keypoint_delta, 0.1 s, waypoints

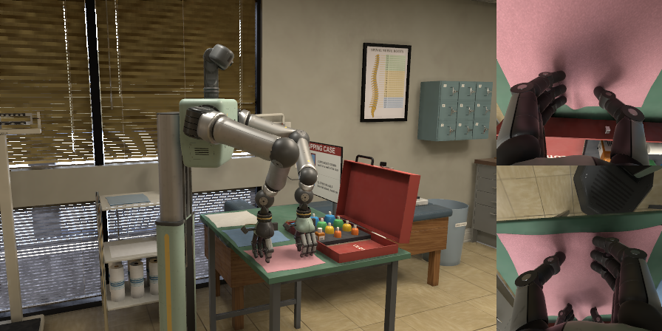R 63 612 1572, 0 100 0, -39 0 92, 39, tips 0 -31 145, 23 28 146, 0 25 146, -23 25 146. L 227 612 1633, 1 100 0, -37 0 93, 43, tips 0 32 145, 23 -29 146, 0 -28 147, -23 -27 147. Base. Camera 631, 0 15 99, 100 0 0

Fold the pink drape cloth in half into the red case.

R500501501494500512505500485t500507499i500494500m500492500r500492500 L500502500503500492498499506t500499499i500506500m500507500r500507500 B500500500
